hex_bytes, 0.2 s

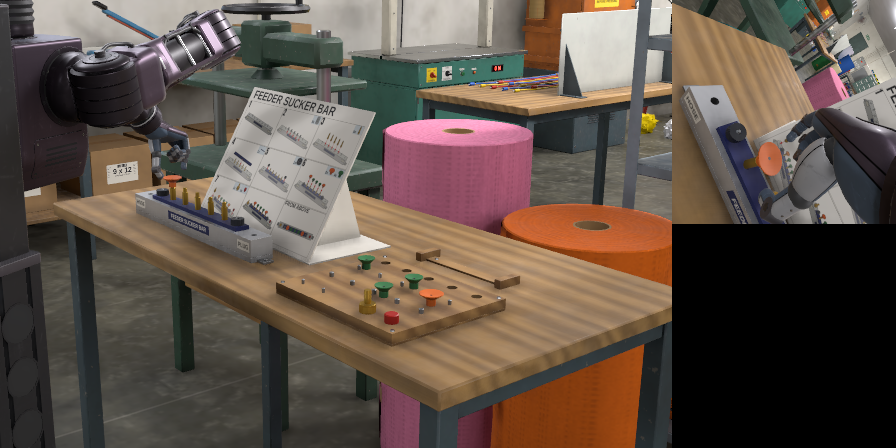R -335 438 1956, 20 98 -6, 49 -4 87, 42, tips 13 2 99, 12 77 99, 5 37 62, -8 34 55, -18 33 50. Base. Camera 550, 0 27 96, 100 0 0

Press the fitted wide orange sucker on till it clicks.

8326FC80485E8D47F27AD800800800800800800800800800800800800800800800800800800
